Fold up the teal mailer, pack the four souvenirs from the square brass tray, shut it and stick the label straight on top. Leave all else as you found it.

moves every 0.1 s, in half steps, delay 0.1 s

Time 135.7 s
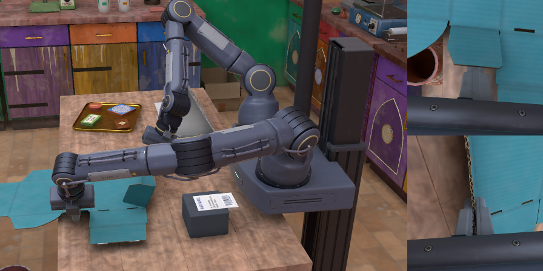C525 R462714639461591488409460489003e483605702 L417715574493590544599500516000e498647538

L491464578488500499500
L489492586482500497500e465484559
L490522582474500495500e460500572
L491542570471500494500
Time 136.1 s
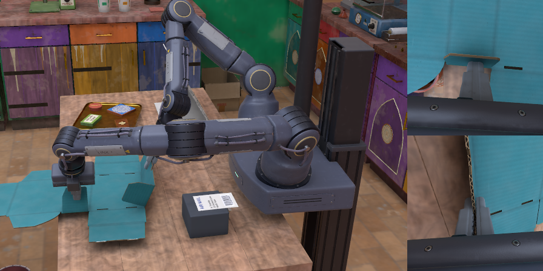C525 R461714639461591487409459490003e483605702 L416709588494593537599500515000e494641547

L495544548474500497500
L497536526482500499500
L500518508490500499500
hold
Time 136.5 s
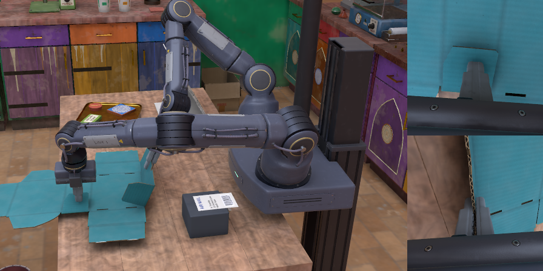C525 R461714639461591487409459489003e483605702 L414718599497598520599500515000e488642560

hold
hold
hold
L503478497502500501500
R502498499496498499500 L505452491504500501500
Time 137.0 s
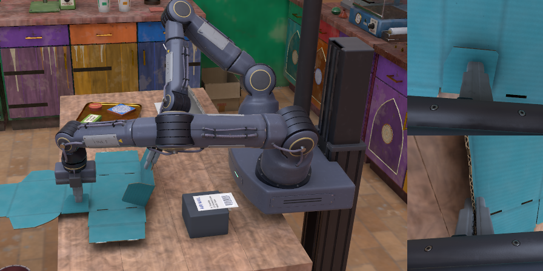C525 R461714639461591487409459489003e483605702 L414719599497598518599500515000e487642561

L507418483
R502498501494500498500 L514402471
L541422449502500501500
L569462428
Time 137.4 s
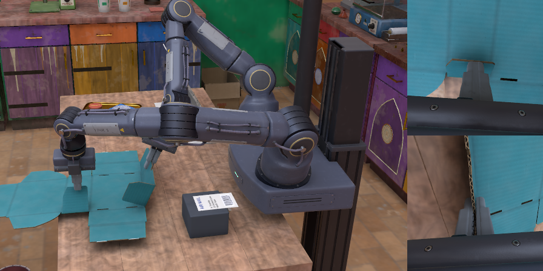C525 R461713639460591486409459490003e484605703 L415704595497598520599500515000e490634557

L583484415e571464405
L588494414502500499500
L588500414
L588508414
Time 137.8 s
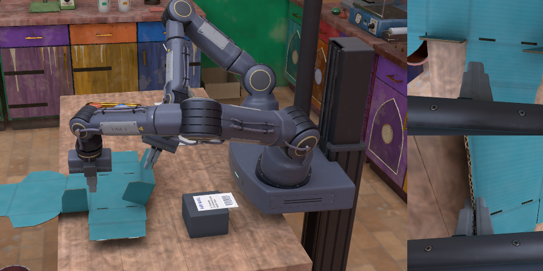C525 R461713639461591485409459490003e484605703 L431699578496598521599500515000e505624539

L580524418
L578540420
L575550421
L572554424e560516454
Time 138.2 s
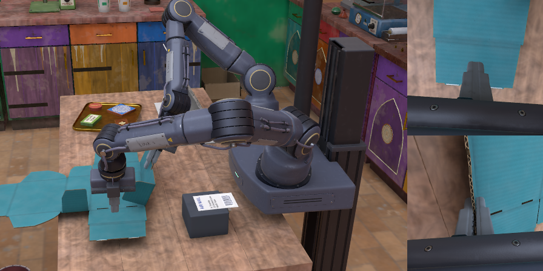C525 R461713639461591485409459490003e484605703 L448704560497598521599500515000e521620526

L557558443e541526463
L536564468e516530478
L514560493500500500500
L504552507
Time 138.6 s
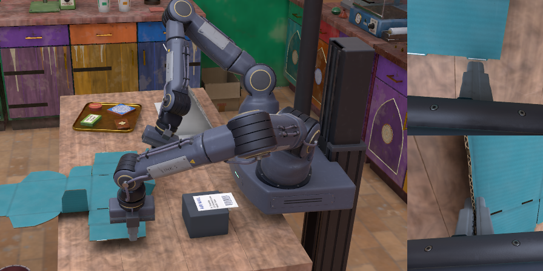C525 R461713639461591485409459490003e484605703 L460717548497598522599500515000e530624518

L499530518
L498504524
L498476522
L499456520
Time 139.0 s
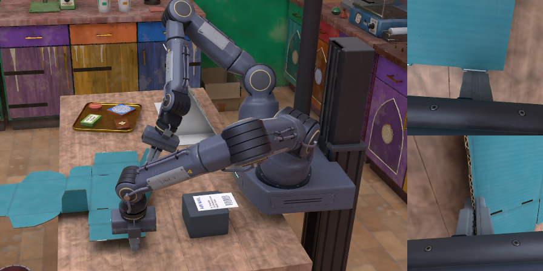C525 R461714639460591486409459490003e484605703 L460724550497598522599500515000e528627518

L498440524
L497432532
L496424545
L493418556e499464520
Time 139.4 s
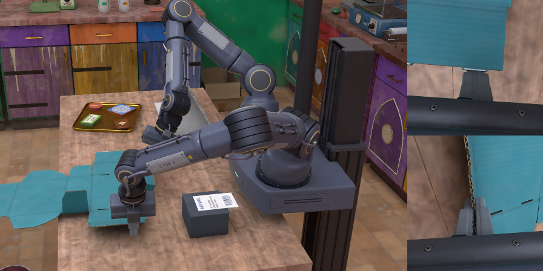C525 R461714640460591487409459490003e484605703 L460713554497598521599500516000e529620521

L490416574
L489422588
L486432604502500501500
L484448612
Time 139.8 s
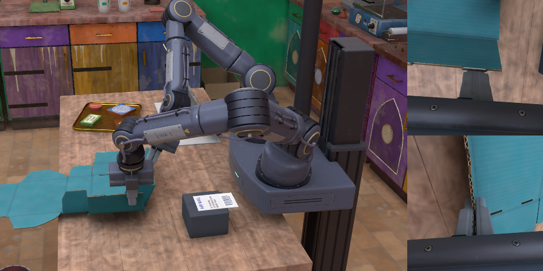C525 R461714639460591487409459490003e484605703 L457697568497598521599500516000e527612527

L485472618504500501500
L483494618508500502500
L483518616510500501500e439526535
L485536610508500500500e434536536
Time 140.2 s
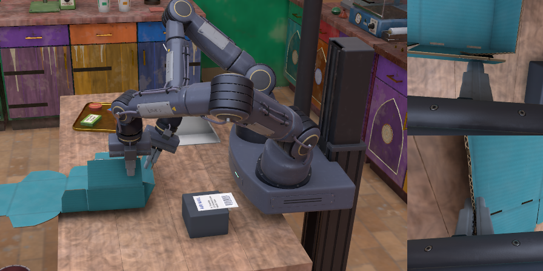C525 R461713639460591486409459490003e484605703 L454690592496597524599500516000e518609536

L488542590508500502500
L492534566
R505502497501498498500 L501502519
R503502495502498499500 L506466477498500499500
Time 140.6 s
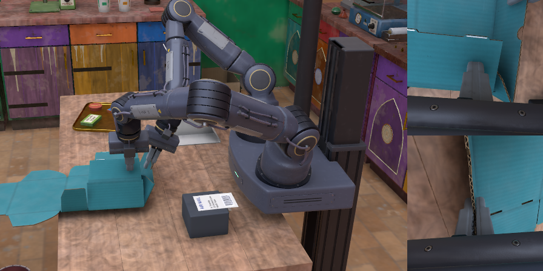C525 R461714640460591486409459490003e483605703 L451698611496596529599500516000e506615543

R504504493504498499500 L510436447492500500500
R503506495506498500500 L517424438488500499536
R503506497506500500500 L546448459488500499500
R503506497506500500500 L574480487489500501500e550460491
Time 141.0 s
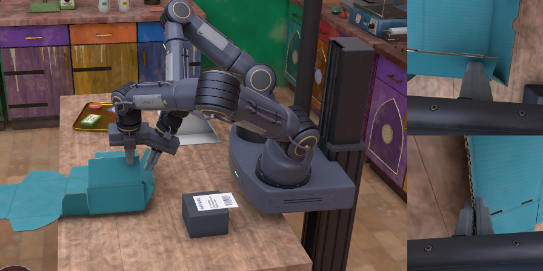C525 R461714638460591489410459488003e482606700 L453687603496597524599500516000e513608541

R502504499506500500500 L577524513486500513500
R502502499504500499500 L565556528479496525500
R502502501 L544568535474496536500
R501502502 L526570536470496542500e463472583
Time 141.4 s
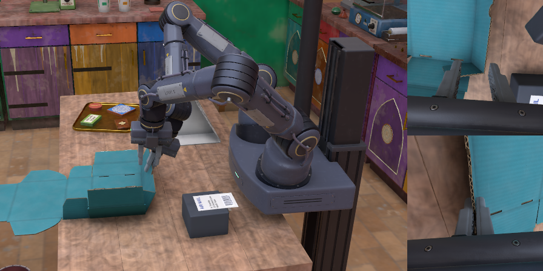C525 R461715638460591493410459486003e482607697 L467691604487598513598511516036e521599543

L509568527476496535500
L497568520484496527500
L485566508491498516500
L479560501
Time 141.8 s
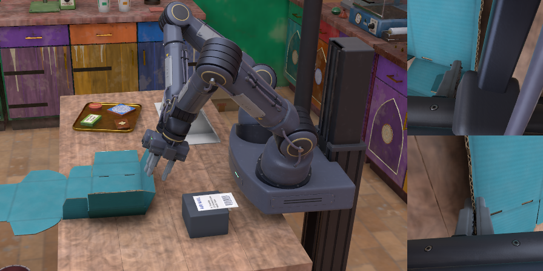C525 R461716638460591493410459486003e481607697 L470706610462593495591538514036e511597559

L478550496
L482540497500500500464
L488524497
L496508499
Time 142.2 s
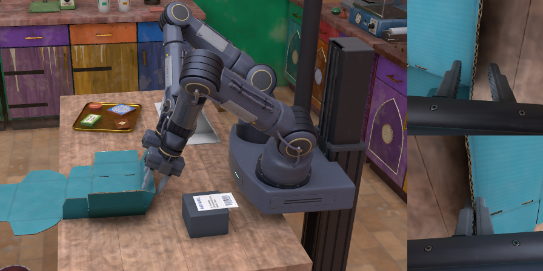C525 R461716638460591493410459486003e481607697 L465717610460591494590540514036e502606562

hold
hold
hold
hold
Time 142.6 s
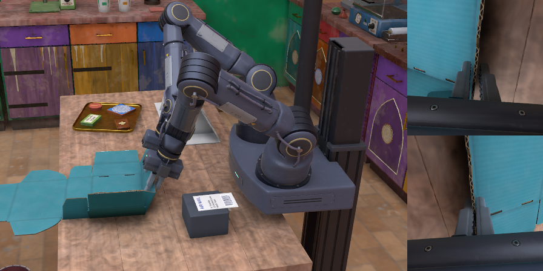C525 R462716638460591493410459486003e481607697 L465719609460591494590541514004e501607562

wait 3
R500500500502502501513
R502496501 L502498501
R514472504
R525446509 L502498501
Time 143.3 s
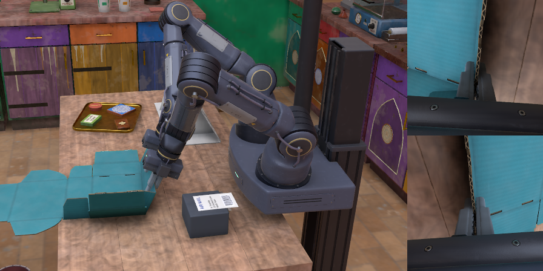C525 R462715638460591493410460486003e482607697 L464718610460591494590541514003e502607562

R533432523496498501500
R531442552494500498500
R523472583490500497500
R510504602486500498484
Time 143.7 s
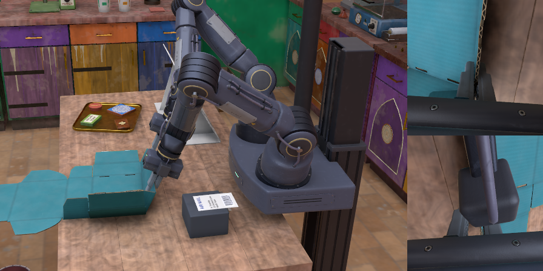C525 R468703646460591491410459487016e492596705 L464718609459591494590541514003e501607563

R499526610484502498500e550496592
R492536597486502496500e532514579
R469554560492500498500
R445564520
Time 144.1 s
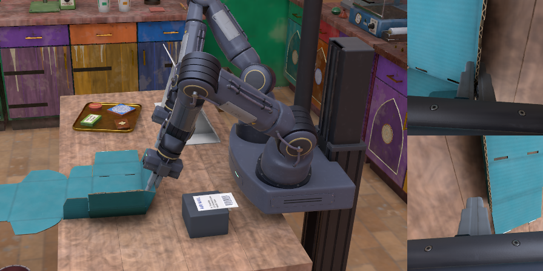C525 R466709667462591482409460492000e503594723 L464718610459591494590541514003e501607563

R428532491
R424488473
R436468447
R451470427
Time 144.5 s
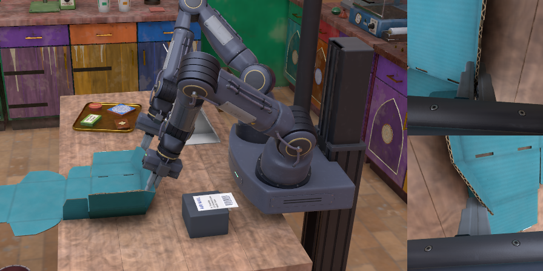C525 R451714664462591481409460492000e495601722 L464718609459591493590541515003e501607563

R480484414
R504492410
R530504421
R544512435
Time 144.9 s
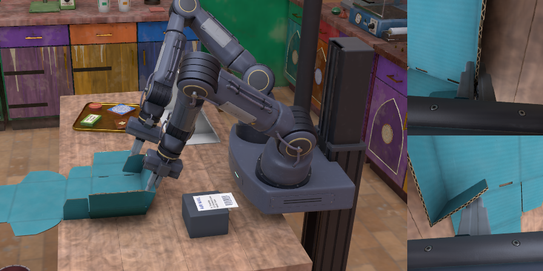C525 R448711646462591482409460492000e489602711 L464718609459591493590541514003e501606563

R542514460
R528508481
R498496501
R467484516
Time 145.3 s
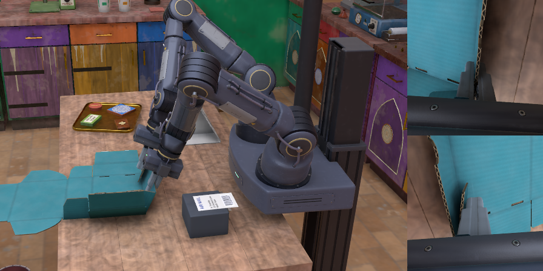C525 R455713639462591482409460492000e485604704 L464718609459591494590541514003e501606563

R437474533 L502498501502500499500
R418468544499500498500e513500543 L502496499504500499500
R414476551499498489500e499530564 L502496499506500500500
R419490555498496479500e485558571 L502496499506500502500
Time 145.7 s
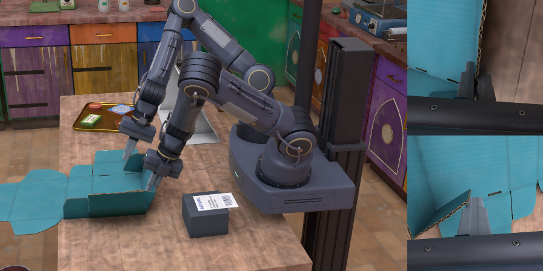C525 R440708646463591481408461492000e487603709 L464718609459591495590541514003e502606562

R418502559498494468500e473580563 L502494499508500500500
R417508560496492460500e459600543 L502494499508500500500
R425512554495490457500 L502494499508500500500
R438512545495492464500 L502496499506500500500
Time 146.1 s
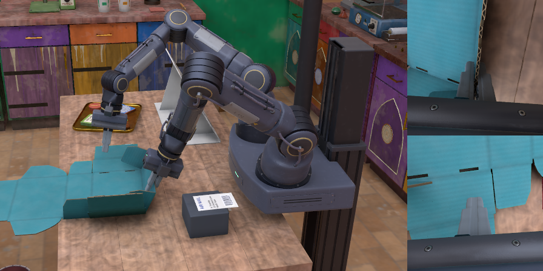C525 R423709659489597478402486489000e482619722 L464717609458591499590541516003e504605559

R459508530498494477500
R484502514 L502498499
R497496503500500500500
hold
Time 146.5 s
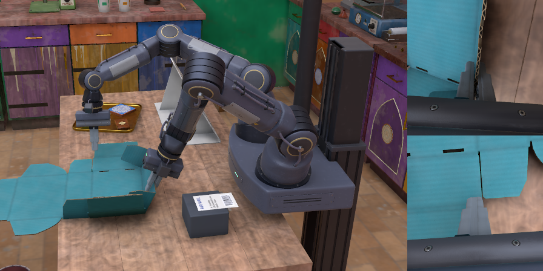C525 R415711664504597476401500485000e476631720 L464716609458591501590541517003e505605558

hold
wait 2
R502498499 L502502499
hold
hold
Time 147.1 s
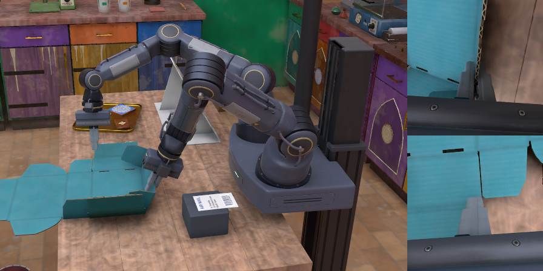C525 R415710664503597476401500486000e476631720 L464716609458591501590541517003e505605558

R502498499 L502500499502500499500
hold
hold
Re498486485
Re500466471
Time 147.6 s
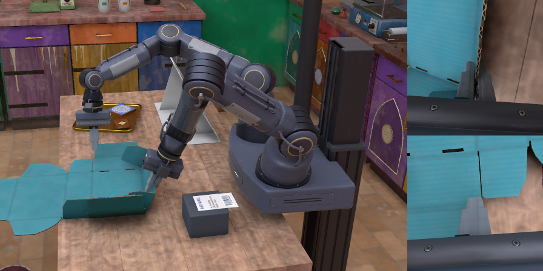C525 R415710664503597476401500486000e476631720 L464716608458591501590541517003e505605557

Re499462465
Re500464463
Re500466461
Re501470459
